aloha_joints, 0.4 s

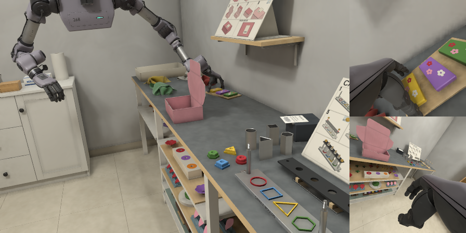R joints -37 29 138 43 -55 -17, 281 -234 973, 3 19 -98, 81 57 14, 47, tips 15 16 124, 23 77 125, 5 78 125, -14 78 122, -35 78 109. L joints -38 49 72 10 -51 115, 108 732 826, -7 1 -100, 15 -99 -2, 96, tips 15 11 124, 26 -104 125, 5 -105 125, -11 -40 66, -27 -38 60. Torso joints 598. Base. Camera 1798 -161 1318, -89 31 -33, 36 93 -8
[-0.659, 0.857, 1.262, 0.179, -0.898, 2.002, 1.00, 0.015, 0.011, 0.124, 0.026, -0.104, 0.125, 0.005, -0.105, 0.125, -0.011, -0.040, 0.066, -0.027, -0.038, 0.060, -0.651, 0.508, 2.406, 0.745, -0.953, -0.297, 0.49, 0.015, 0.016, 0.124, 0.023, 0.077, 0.125, 0.005, 0.078, 0.125, -0.014, 0.078, 0.122, -0.035, 0.078, 0.109, 0.598, 0.000, 0.000, 0.000]

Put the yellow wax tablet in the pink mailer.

[-0.660, 0.855, 1.261, 0.174, -0.896, 2.006, 0.96, 0.015, 0.005, 0.125, 0.025, -0.098, 0.126, 0.005, -0.100, 0.125, -0.011, -0.040, 0.066, -0.027, -0.037, 0.060, -0.651, 0.509, 2.406, 0.746, -0.953, -0.297, 0.49, 0.015, 0.016, 0.124, 0.024, 0.077, 0.125, 0.005, 0.078, 0.125, -0.014, 0.078, 0.122, -0.035, 0.079, 0.109, 0.598, 0.000, 0.000, 0.000]
